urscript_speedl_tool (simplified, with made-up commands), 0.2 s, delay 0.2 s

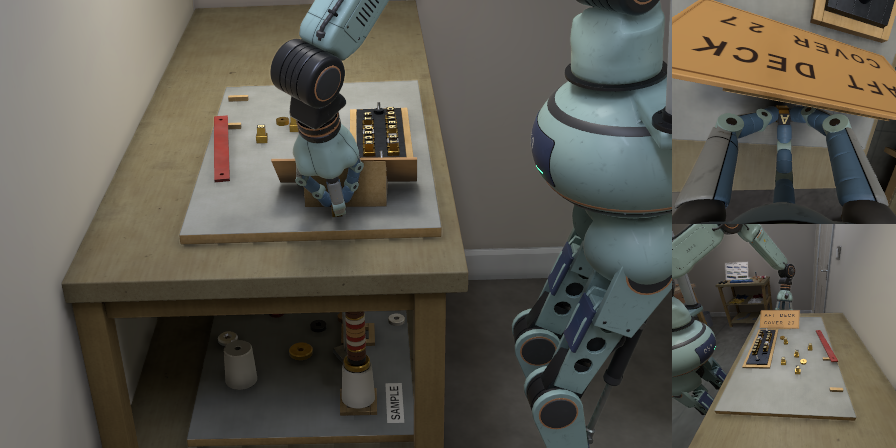R -29 677 1286, 11 93 34, 94 2 -35, 12, tips 0 -15 147, 13 8 147, -10 6 146. Base. Camera 722, -2 49 87, 100 4 0

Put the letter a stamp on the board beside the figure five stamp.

speedl(in_tool([0.051, -0.003, -0.128, 0.00, 0.00, 0.00]), a=5)
rq_move(255)
set_thumb([0.000, 0.000, 0.000])
set_index([0.000, 0.000, 0.000])
set_middle([-0.009, 0.007, 0.003])
set_base([0.000, 0.000, 0.00])
